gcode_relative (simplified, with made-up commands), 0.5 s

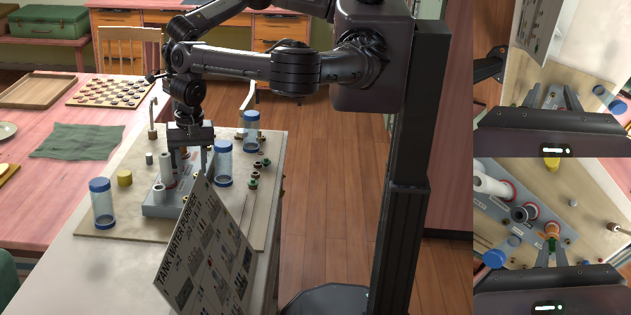R 593 -40 186, 0 0 -100, 71 -71 0, 12. L 468 337 226, 0 0 -100, 96 26 0, 47. Base. Camera 179 1505 922, 13 -86 -49, -99 -15 0

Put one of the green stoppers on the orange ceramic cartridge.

T1 G91 G1 X1.3 Y0.9 Z-3.6 A0.5 B0.1 C0.0 S8.8
